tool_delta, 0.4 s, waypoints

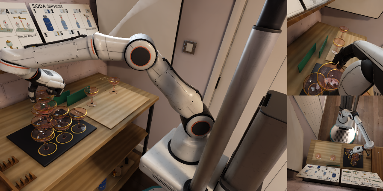R -418 474 734, -31 93 20, 56 1 83, 82, tips 21 12 176, 34 117 178, 9 114 178, -15 61 80, -31 60 72. Base. Camera 699, 6 50 87, 99 -11 0

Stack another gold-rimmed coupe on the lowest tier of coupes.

R503500493500500500530t500486500i500517500m500520500r500497509l501496509
